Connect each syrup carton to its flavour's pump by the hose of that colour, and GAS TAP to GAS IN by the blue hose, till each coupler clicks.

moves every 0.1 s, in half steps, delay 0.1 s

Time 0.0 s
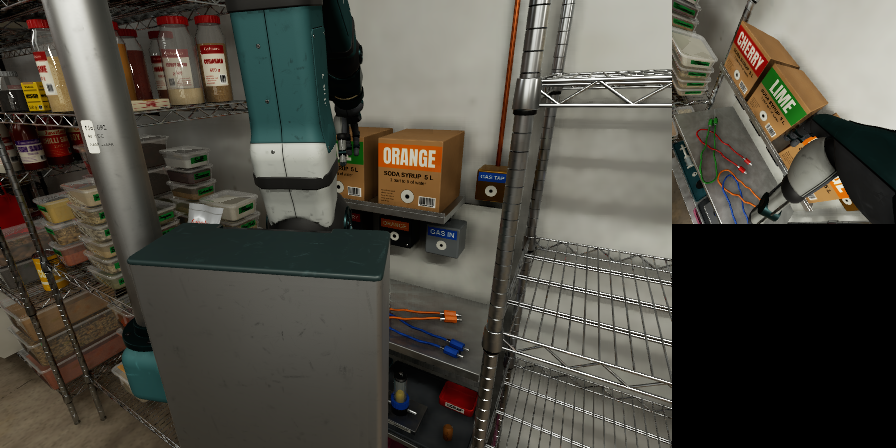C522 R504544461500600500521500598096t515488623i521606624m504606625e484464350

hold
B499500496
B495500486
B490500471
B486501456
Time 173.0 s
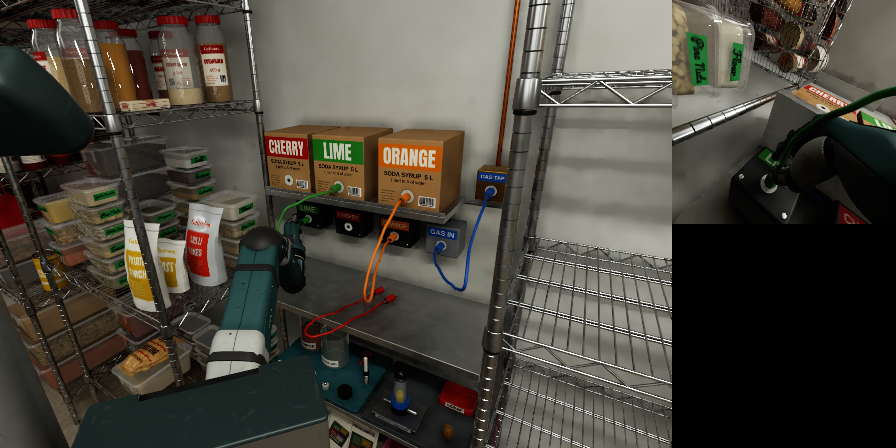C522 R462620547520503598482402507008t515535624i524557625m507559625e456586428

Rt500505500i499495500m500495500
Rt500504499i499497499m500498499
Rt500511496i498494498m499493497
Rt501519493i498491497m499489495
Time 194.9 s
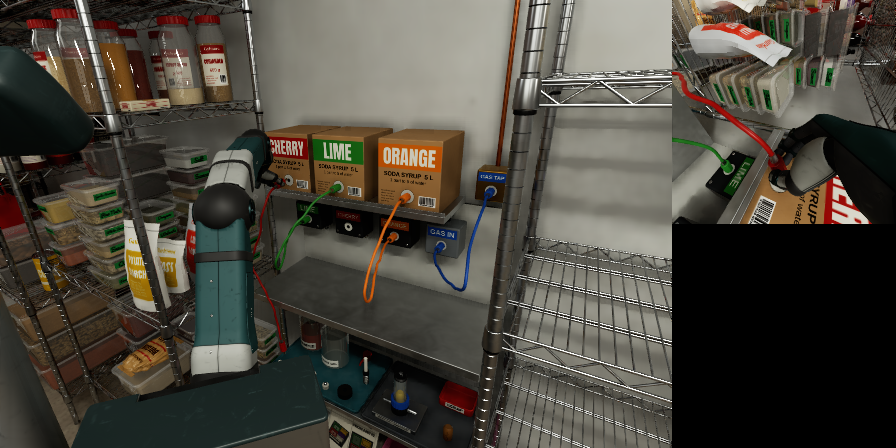C522 R451576526552565555425504567015t514533624i524563625m507563625e450552393

R500498500
R501498503491500499500
R502500508482500499500
R503502511477500500500
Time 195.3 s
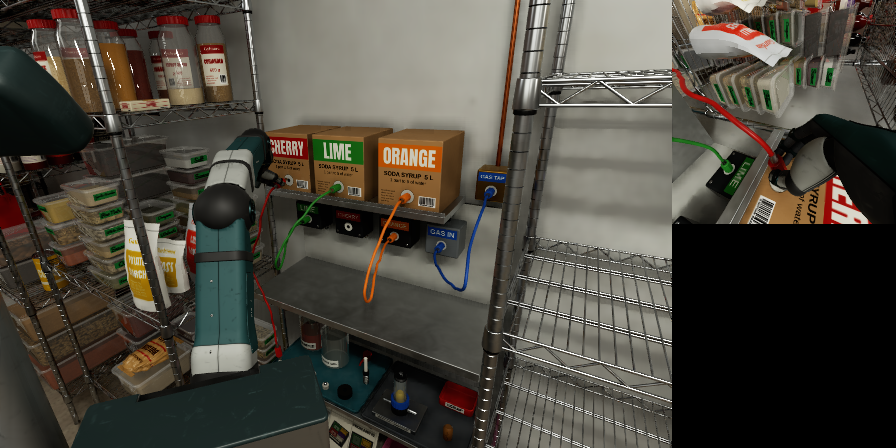C522 R451575526552566553425505566015t514533624i524563625m507563625e450553394

R503502511478502501500
R505500508486500501500
R505500508494500499500
R505500508
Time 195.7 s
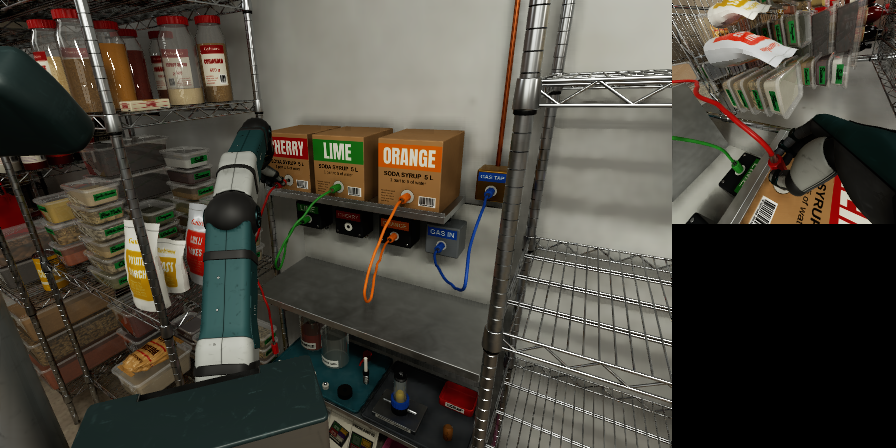C522 R452576528553573543426515565015t514533624i524563625m507563625e450560405

R505500508
R507500509
R505500508498500499500
R505498508
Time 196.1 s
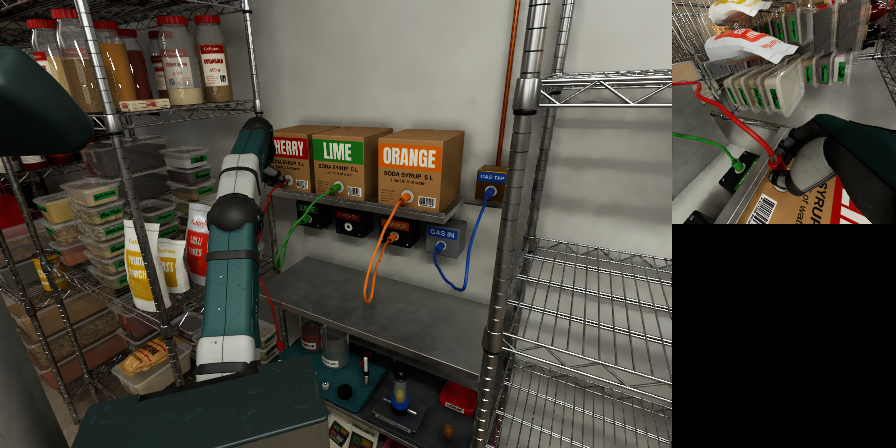C522 R453576530553573543426516565015t514533624i524563625m507563625e450562408

R507500509
R508500510
R502500501
hold
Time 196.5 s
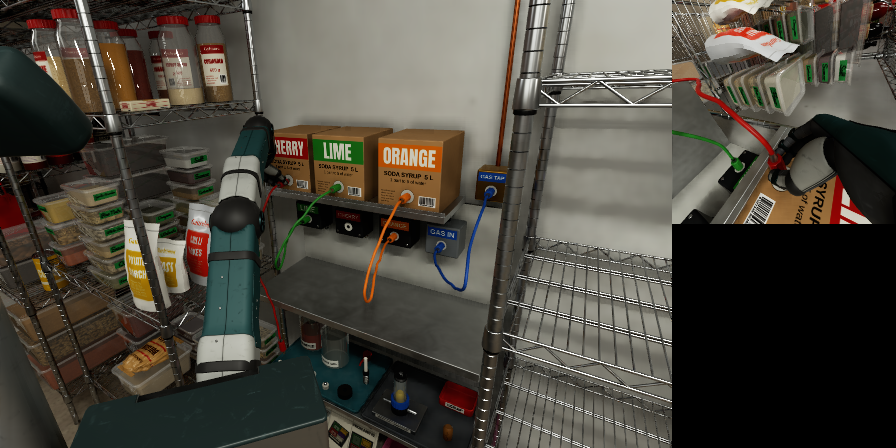C522 R453576531554573542426516565015t515533624i524563625m507563625e450563410

hold
hold
R503500499
hold
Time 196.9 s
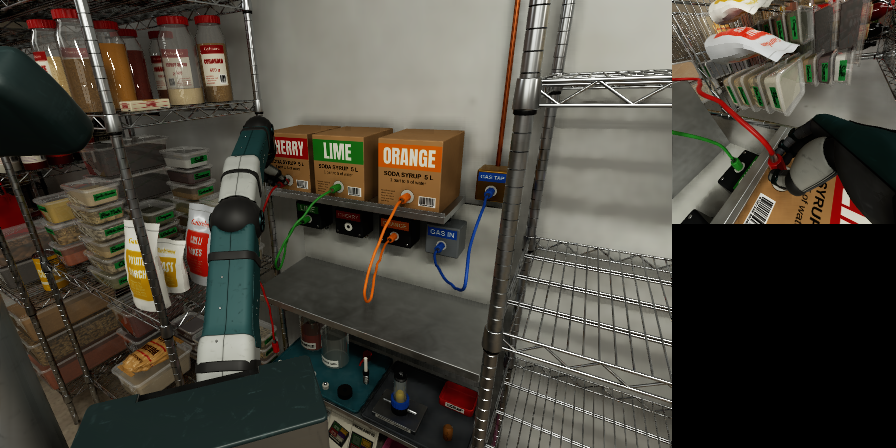C522 R453576531553573543426516565015t515533624i524563625m507563625e450563409

hold
hold
R506498501498500499500
R508496502t502520492i498490497
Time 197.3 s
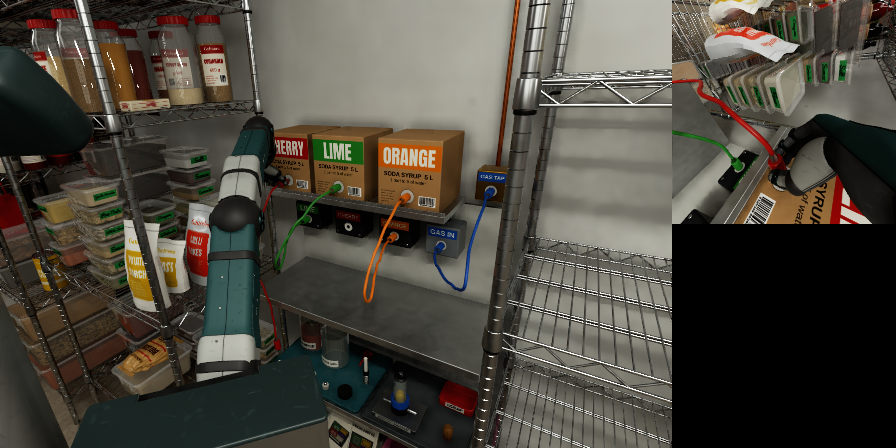C522 R453576531554573543426516565015t515533624i524563625m507563625e450563409

R510496503t502521492
R511498504
R509500508i498489497
R508500510
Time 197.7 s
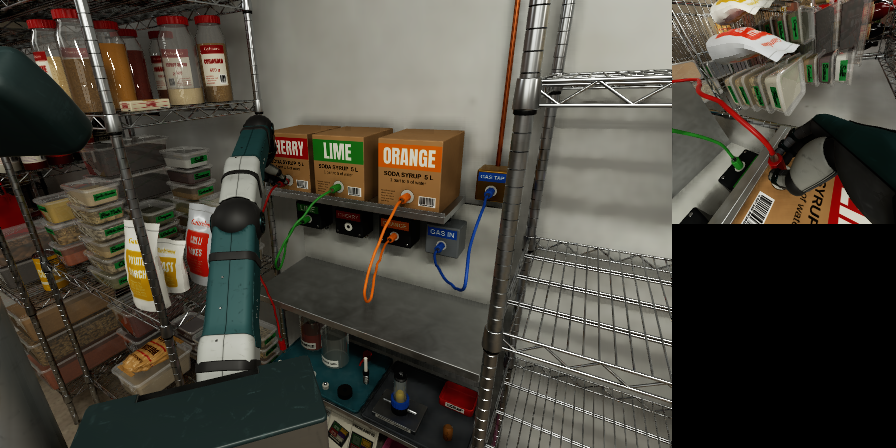C522 R453576531554573542426517565015t515534623i524564625m507564625e450564411

hold
hold
hold
hold
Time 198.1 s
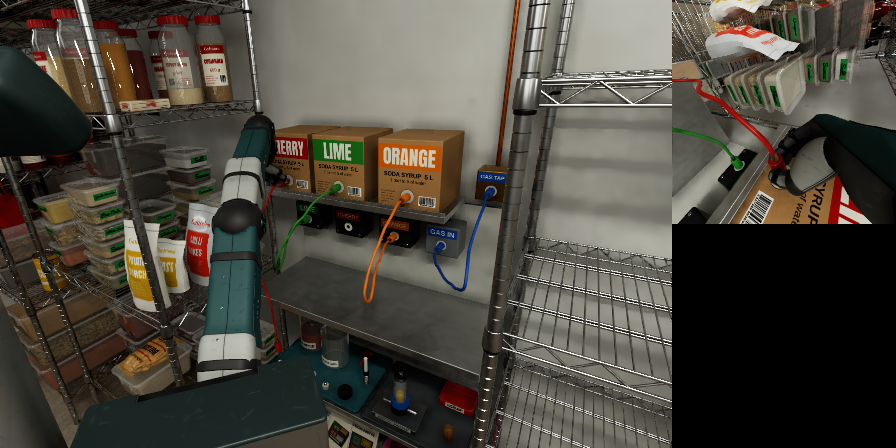C522 R453576531554573542426517565015t515534623i523564625m507564625e450565412

R509498505501500498500
R511496509t502527488i498485495m499485494
R514496511t502529487i498484494m499484493
R517500515t502530487m498483493
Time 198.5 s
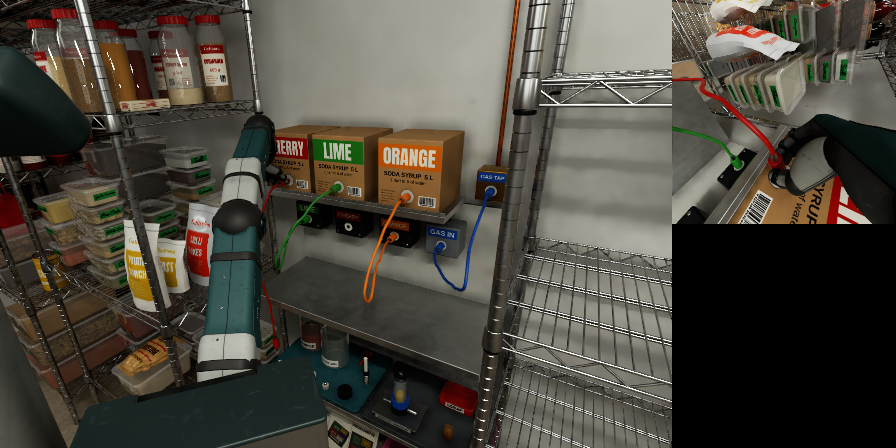C522 R454575532554573542426518565014t516534623i524563625m508564625e450567413

R519502516498500499500
R518504517t503529487i497484494m497484493
R519504523
R520504521503502499500
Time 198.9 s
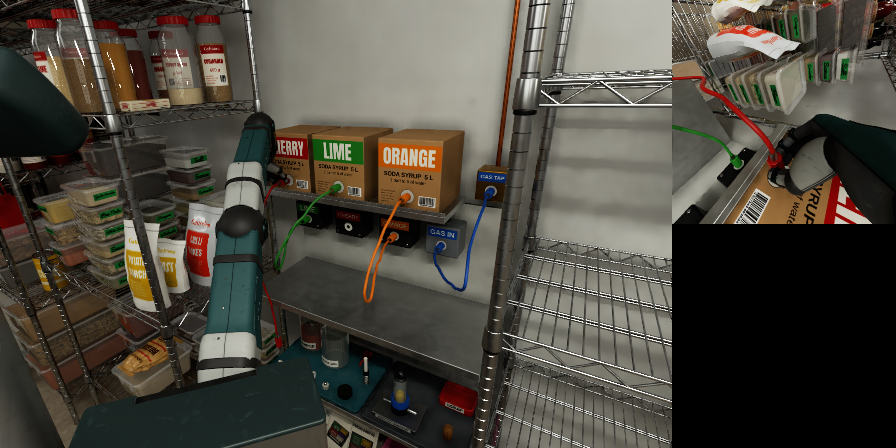C522 R454575533555573541426519564014t517534624i525563625m506563625e450570417

R518506520
hold
hold
hold
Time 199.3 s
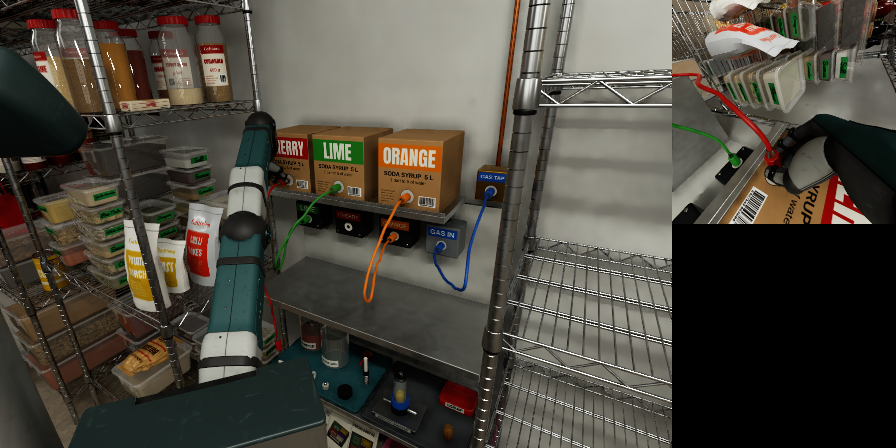C522 R454574533555573541426519564014t522533623i525563625m505562624e450574420

hold
hold
R508510502502500501500t497526489i496486495m500487494
R501512491503500502500t497519493i497490497m500491496
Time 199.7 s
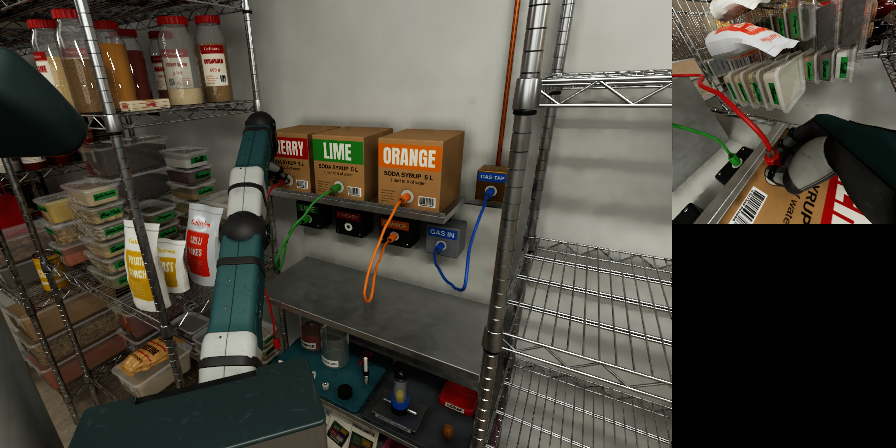C522 R454574533555573541426519564014t522533623i525563625m505562624e450574420

R500512488t499507498i499496499m500497499
Rt502499500i501501500m501500500
R500506500t504496500i501502500m500501500
hold
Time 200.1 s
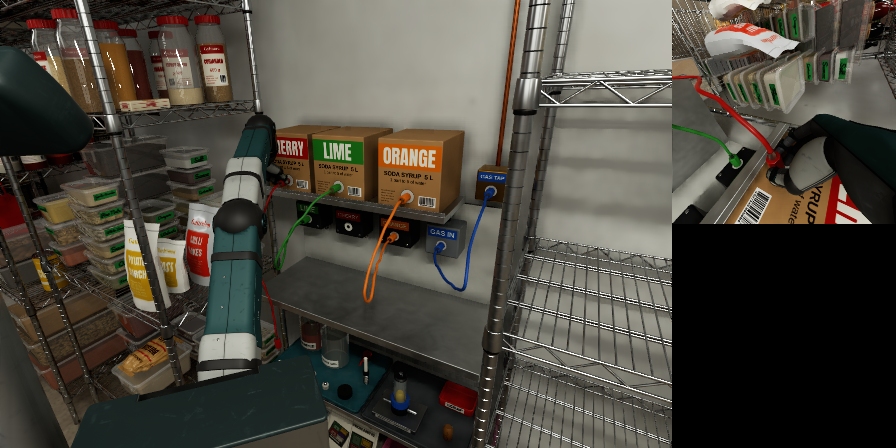C522 R454575532554572543426517565017t519533624i525565626m505564625e450565412

R498504499
R498502496
R488500481501500503500
R481500465502500504500t493498501i499498500m502501500
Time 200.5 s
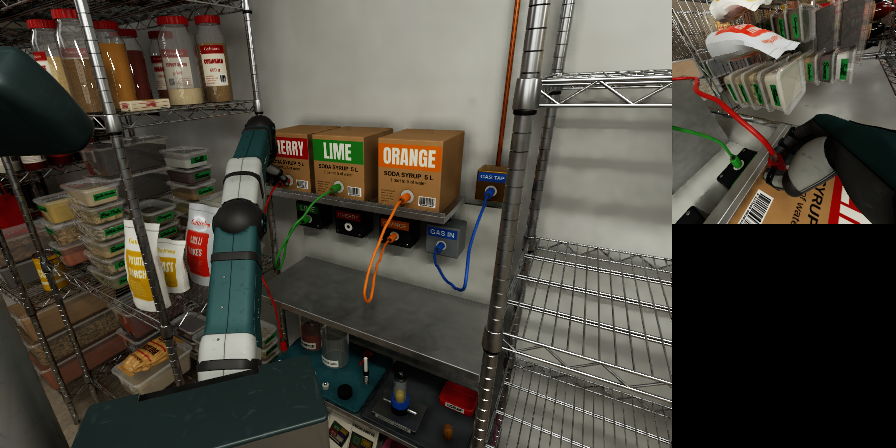C522 R454576532554573543426517565021t522530624i525567626m505565625e450565411

R479498462502500504500t494503500i498496499m502498499
R484500472502500504500t495509498i498493498m501495498
R491502488t499513497i499493498m500493498
Rt499497501i500502501m500501501
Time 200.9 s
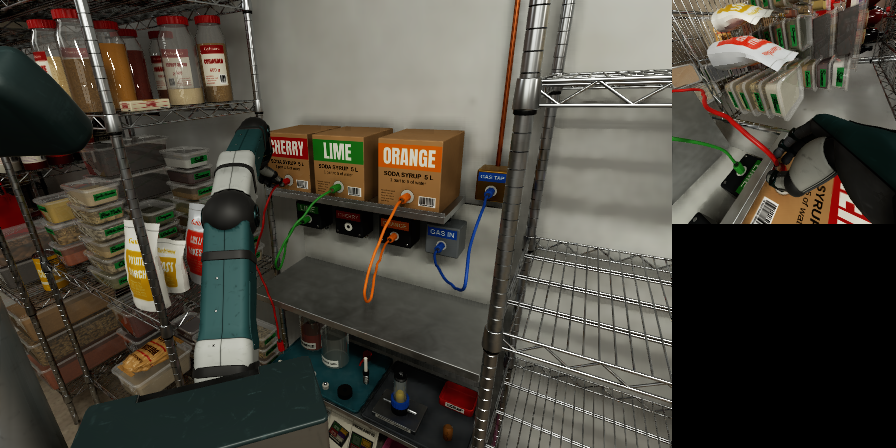C522 R450576526552573544425515565017t516532624i523563625m507564624e449557402

hold
Rt499497502i500499501m500498501
hold
Rt500505500i500494500m500495500
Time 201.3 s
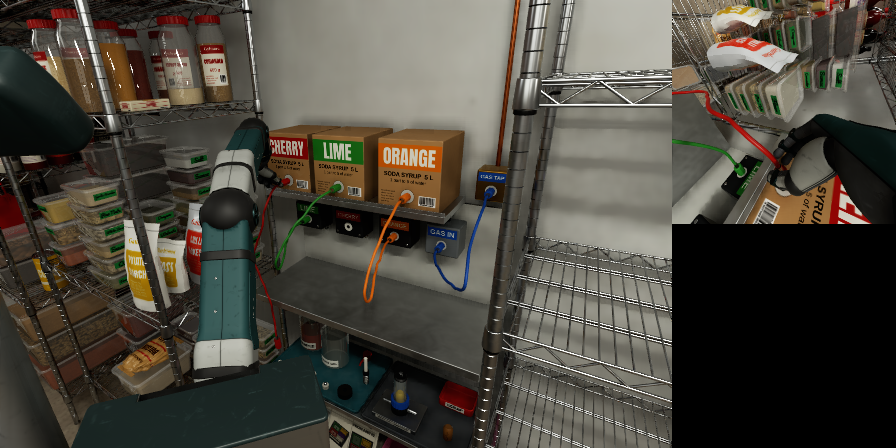C522 R450576525552573544425514565015t515532624i523562626m506562625e449556401

Rt500505500i500495500m500496500
Rt500505500i500495500m500496500
Rt500504500i500494500m500495500
Rt500504500i500494500m500501500
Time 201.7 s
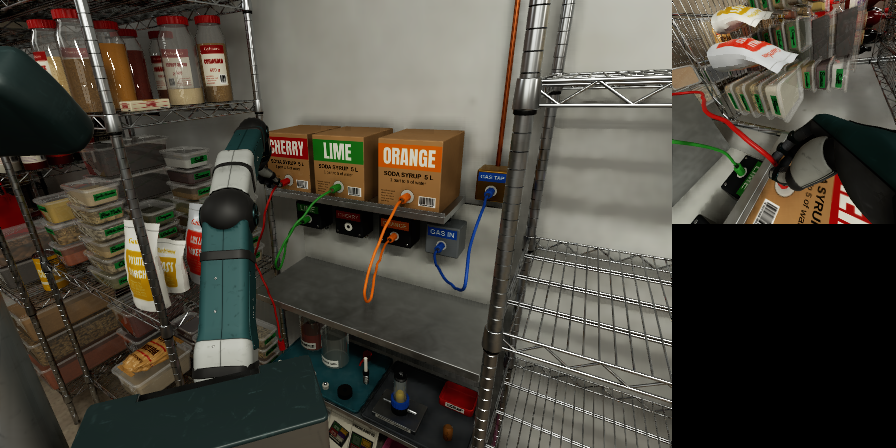C522 R450576525552573544425514565005t516537625i524556626m506557625e449556401

Rt499506500i500493500m500501500
Ri500494499
Rt500510499i499497499
Rt500512496i498493497m500496498
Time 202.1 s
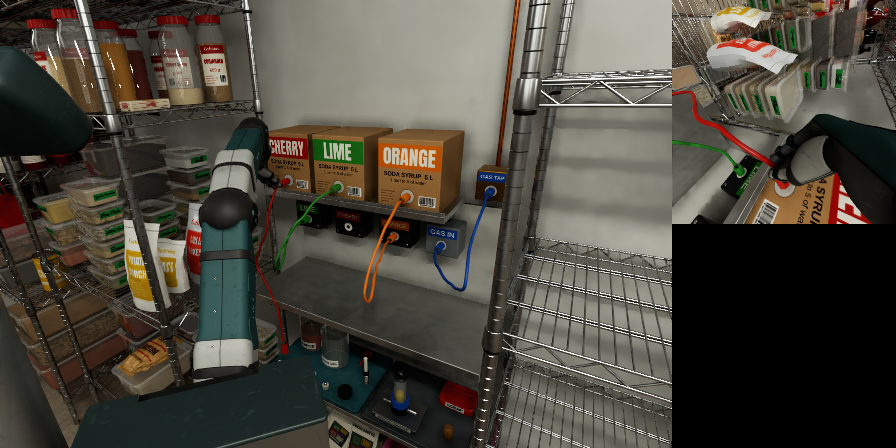C522 R449576525552573544425514565003t515537626i525553627m506558625e449556401

Rt501518493i497489496m500493497
R503504502t502525490i497486495m499490496
R505504503t502524491i497489496m499493498
R508504507498500499500t501519494i497492497m500497499
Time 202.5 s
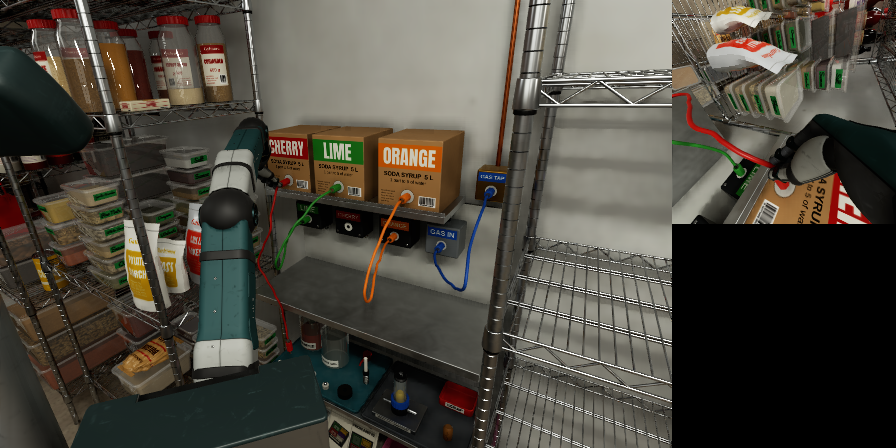C522 R449576525552573544425514565001t516536626i525551626m506554624e449556401

R511506509t499514496i497494498m500500501
R513506513
R515506514498500499500
R516508516
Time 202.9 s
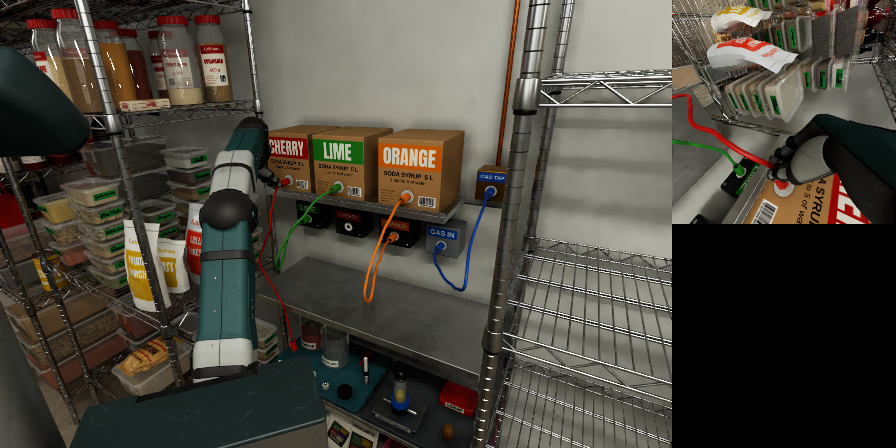C522 R449576526552573543425515565001t516536626i525551626m506553624e449558403

R518508517
R521508519501500498500
R522510522
R521510524m500501501
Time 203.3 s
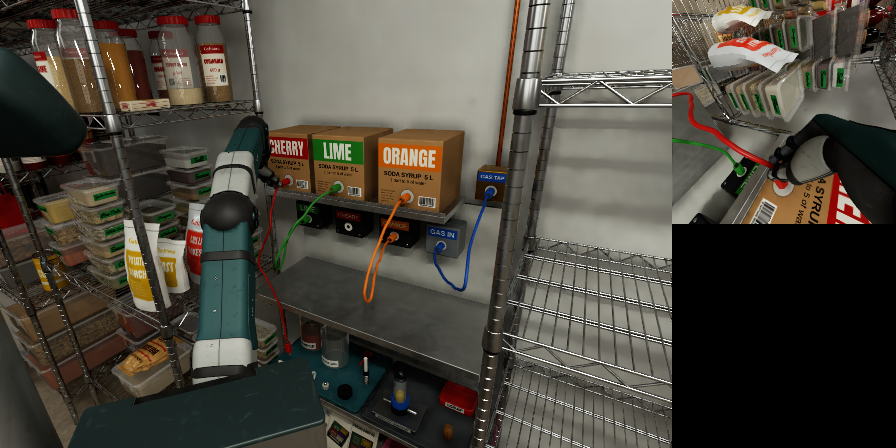C522 R450575526553573543425516565001t516536626i525551626m506551623e449559404

Rt499515496
Rt499516495
Rt500517495i497493497m500503502
Rt500518494i497492497m500502502
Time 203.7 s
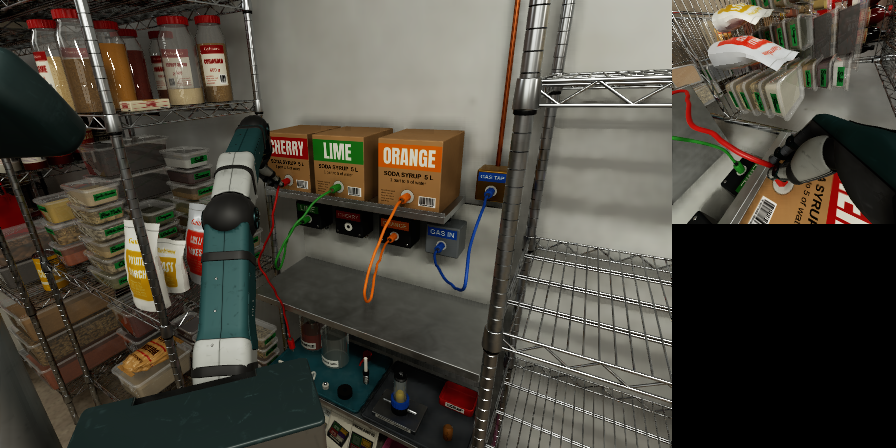C522 R450575526553573543426516565000t517536626i526551626m506549622e450559405

Rt500519494i496491497
Rt499519493i496490496m500501501
Rt499520493i495489496
R515512518t500521493m500501501
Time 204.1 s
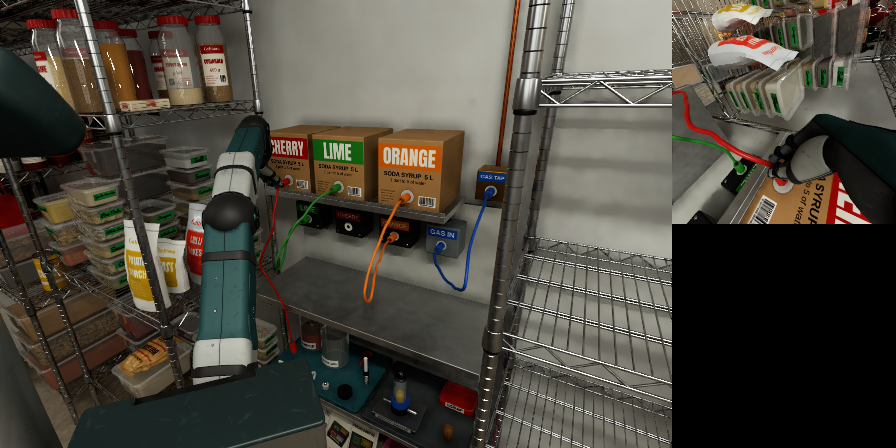C522 R451575526553573543426516565000t517537626i526552626m505548622e450560405

R515510518t500522492i495488496m500500501
R516508521t500523491
R519506523499500497500t500524491i495487495
R520508521t500526490m500499500
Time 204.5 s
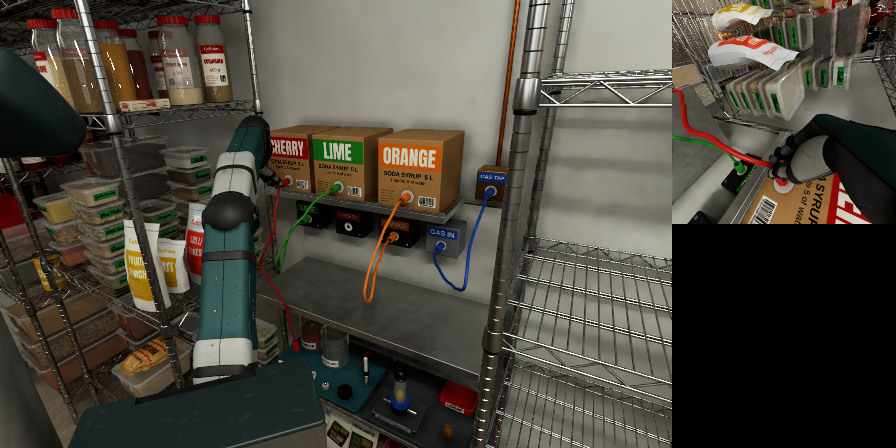C522 R451575526553573543426516565000t517537626i526551626m505547622e450559405

R520510521
R520512521
Ri495487495
R517514522
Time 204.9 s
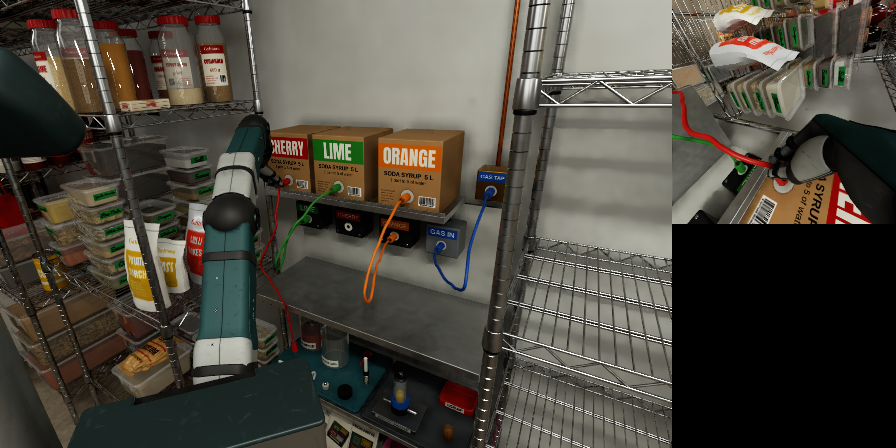C522 R451575526553573542426517565000t517537626i526551626m505546621e450560406

R515514523503500499500
Rt500526491
R514512524
R514510524
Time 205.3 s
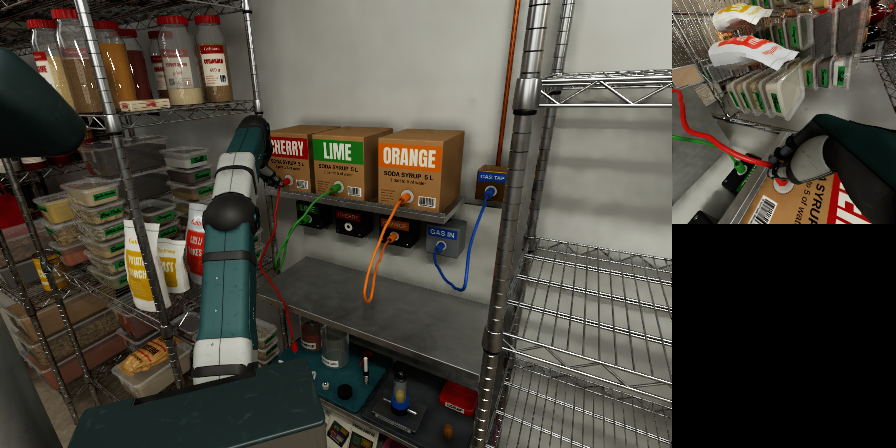C522 R451575526553573542426516565000t517537626i526552626m505546621e450560406

R515508523
R517508522
hold
R517508522
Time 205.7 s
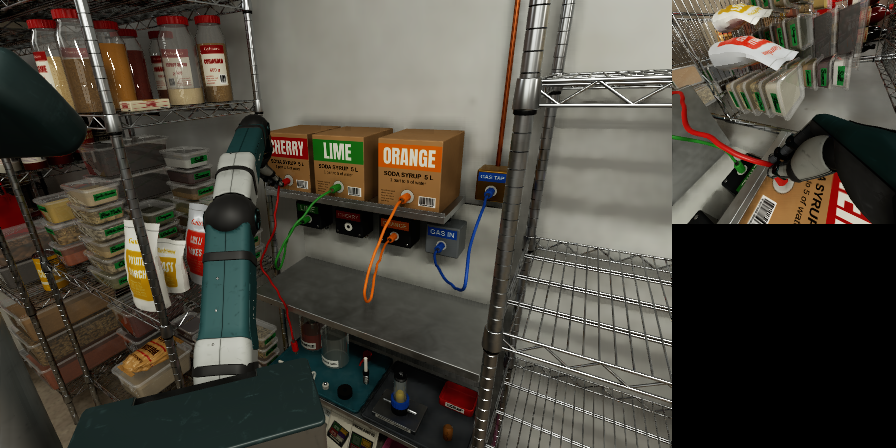C522 R451575526553574542426517565000t518538626i527552626m505546621e450560406

Rt500526491
hold
hold
Rt499526490
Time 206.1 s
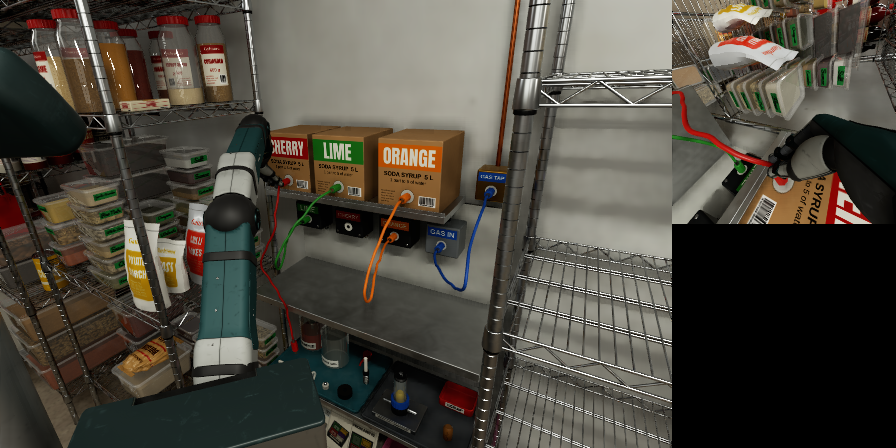C522 R451575526553574542426517565000t518538626i527552626m505546621e450560406

R516510521
R513512517
hold
R516506521
R517504522
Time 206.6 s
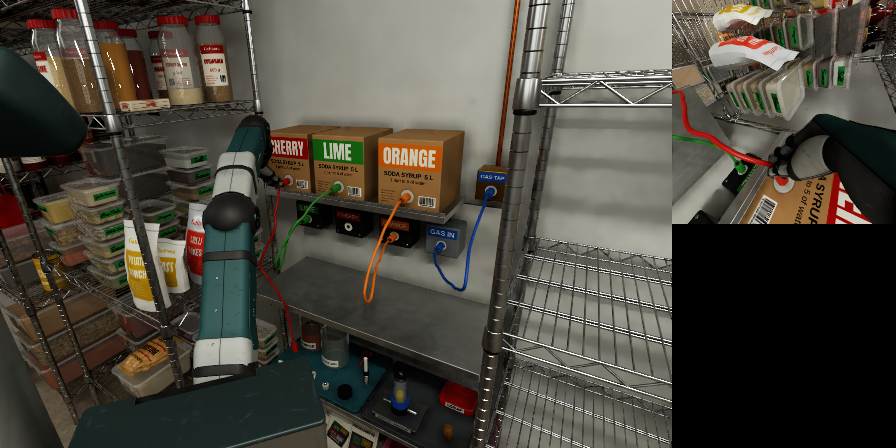C522 R451575526553574542426516565000t518538626i527552626m505546621e450560406

R520506521501500498500
R521510519
R519514518
R519518518
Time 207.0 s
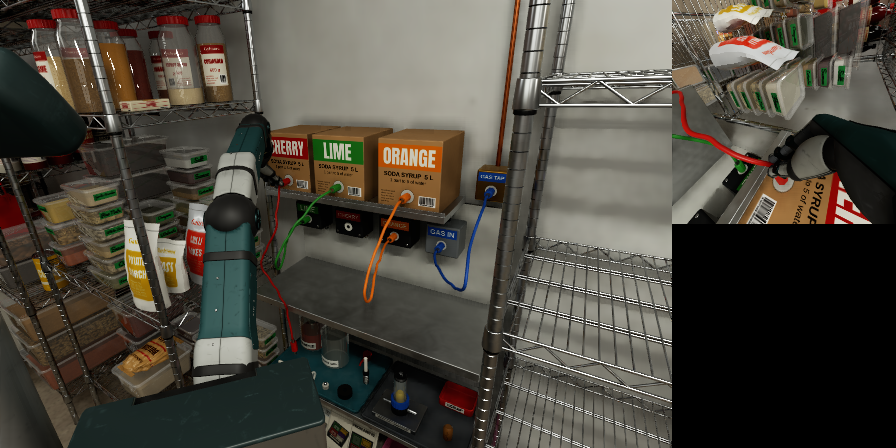C522 R451575526553574542426517565000t518538626i527552626m505546621e450560406

R516518521
R512518523
R508516526
R508512526503500499500
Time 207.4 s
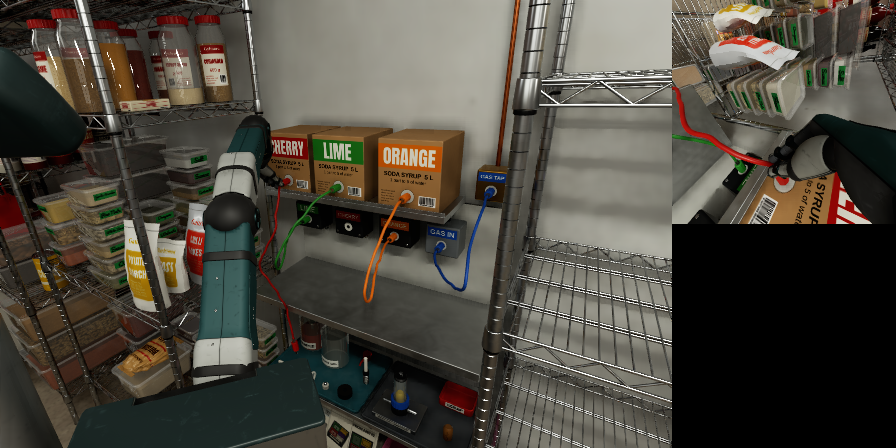C522 R451575526553574542426517565000t518538626i527552626m505546621e450560406

R511508525
R512504523
R516504521
R518504517
